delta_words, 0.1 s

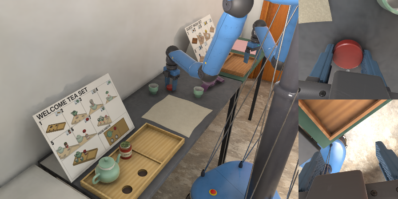R 669 742 1666, 0 100 4, 86 -2 51, 94. L 136 839 1474, 0 100 0, -65 0 76, 50. Base. Camera 863, 0 54 84, 100 -1 0

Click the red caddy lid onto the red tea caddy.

R right 0 L left 8 up 20 near 23 tipaway 0 close 9 B500500500
